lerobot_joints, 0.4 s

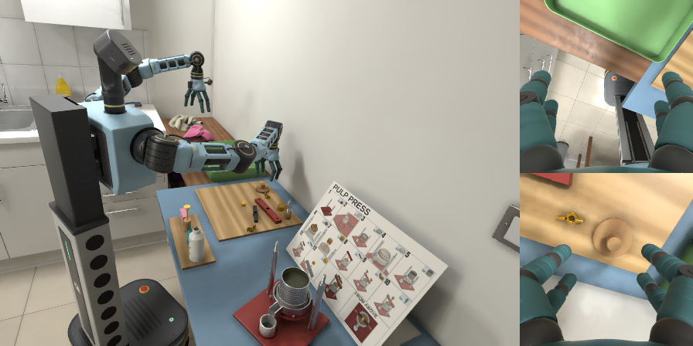R joints 76 19 -61 46 -116 99 115, 621 -214 899, -3 1 -100, 6 100 0, 72, tips 19 -44 130, 19 44 131, -19 44 131, -19 -44 131. L joints 120 32 -101 70 -68 104 -52, 537 200 1131, 0 0 -100, 0 -100 0, 112, tips 19 66 131, 19 -66 131, -19 -66 131, -19 66 131. Torso joints 660. Base. Camera -354 -947 1508, 70 56 -45, 66 -75 10
{"right_j1.pos": 75.6, "right_j2.pos": 19.3, "right_j3.pos": -60.5, "right_j4.pos": 46.2, "right_j5.pos": -116.1, "right_j6.pos": 98.6, "right_j7.pos": 115.1, "right_grip.pos": 65, "right_thumb_x.pos": 18.9, "right_thumb_y.pos": -44.0, "right_thumb_z.pos": 130.4, "right_index_x.pos": 18.6, "right_index_y.pos": 44.4, "right_index_z.pos": 130.8, "right_middle_x.pos": -18.6, "right_middle_y.pos": 44.2, "right_middle_z.pos": 130.8, "right_ring_x.pos": -18.6, "right_ring_y.pos": -43.7, "right_ring_z.pos": 130.8, "left_j1.pos": 120.5, "left_j2.pos": 32.0, "left_j3.pos": -100.8, "left_j4.pos": 69.6, "left_j5.pos": -67.9, "left_j6.pos": 104.2, "left_j7.pos": -52.1, "left_grip.pos": 100, "left_thumb_x.pos": 18.6, "left_thumb_y.pos": 66.1, "left_thumb_z.pos": 131.0, "left_index_x.pos": 18.6, "left_index_y.pos": -66.1, "left_index_z.pos": 131.0, "left_middle_x.pos": -18.6, "left_middle_y.pos": -66.1, "left_middle_z.pos": 131.0, "left_ring_x.pos": -18.6, "left_ring_y.pos": 66.1, "left_ring_z.pos": 131.0, "t1.pos": 659.9, "forward.pos": 0.0, "left.pos": 0.0, "turn_left.pos": 0.0}

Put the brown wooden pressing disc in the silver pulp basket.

{"right_j1.pos": 76.0, "right_j2.pos": 13.9, "right_j3.pos": -61.9, "right_j4.pos": 37.5, "right_j5.pos": -117.7, "right_j6.pos": 93.6, "right_j7.pos": 112.8, "right_grip.pos": 65, "right_thumb_x.pos": 18.9, "right_thumb_y.pos": -43.6, "right_thumb_z.pos": 130.4, "right_index_x.pos": 18.6, "right_index_y.pos": 44.6, "right_index_z.pos": 130.7, "right_middle_x.pos": -18.6, "right_middle_y.pos": 44.5, "right_middle_z.pos": 130.8, "right_ring_x.pos": -18.6, "right_ring_y.pos": -43.4, "right_ring_z.pos": 130.8, "left_j1.pos": 120.4, "left_j2.pos": 32.1, "left_j3.pos": -100.8, "left_j4.pos": 69.5, "left_j5.pos": -67.9, "left_j6.pos": 104.3, "left_j7.pos": -52.2, "left_grip.pos": 100, "left_thumb_x.pos": 18.6, "left_thumb_y.pos": 66.1, "left_thumb_z.pos": 131.0, "left_index_x.pos": 18.6, "left_index_y.pos": -66.1, "left_index_z.pos": 131.0, "left_middle_x.pos": -18.6, "left_middle_y.pos": -66.1, "left_middle_z.pos": 131.0, "left_ring_x.pos": -18.6, "left_ring_y.pos": 66.1, "left_ring_z.pos": 131.0, "t1.pos": 659.9, "forward.pos": 0.0, "left.pos": 0.1, "turn_left.pos": 0.0}
